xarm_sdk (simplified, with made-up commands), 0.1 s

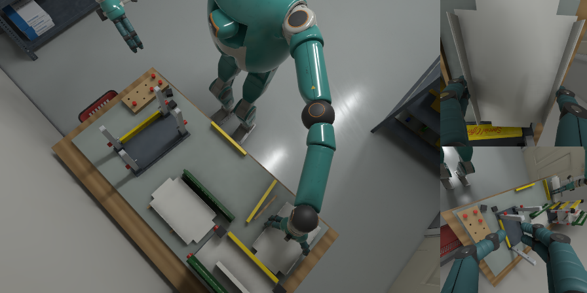R 468 -90 317, 4 60 -80, 28 76 59, 23, tips 0 -21 145, 12 20 147, -12 20 147. L 532 663 51, 10 12 -99, -4 99 11, 126, tips 0 76 144, 12 -78 144, -12 -78 145. Base. Camera 736 526 1092, -25 -23 -94, -70 72 1
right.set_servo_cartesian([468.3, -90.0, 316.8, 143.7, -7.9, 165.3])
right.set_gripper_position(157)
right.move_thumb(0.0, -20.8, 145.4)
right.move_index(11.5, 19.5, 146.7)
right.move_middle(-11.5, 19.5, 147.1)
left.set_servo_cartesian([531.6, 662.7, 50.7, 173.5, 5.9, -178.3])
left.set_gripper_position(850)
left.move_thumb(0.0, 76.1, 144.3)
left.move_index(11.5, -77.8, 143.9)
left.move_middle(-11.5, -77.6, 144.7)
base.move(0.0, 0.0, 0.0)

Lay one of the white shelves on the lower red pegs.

right.set_servo_cartesian([468.5, -90.3, 316.1, 143.7, -8.0, 165.3])
right.set_gripper_position(158)
right.move_thumb(0.0, -20.6, 145.3)
right.move_index(11.5, 19.6, 146.6)
right.move_middle(-11.5, 19.6, 147.0)
left.set_servo_cartesian([531.5, 662.6, 54.0, 173.5, 5.9, -178.3])
left.set_gripper_position(820)
left.move_thumb(0.0, 47.9, 150.9)
left.move_index(11.5, -55.5, 150.7)
left.move_middle(-11.5, -52.3, 152.2)
base.move(0.1, -0.1, 0.0)
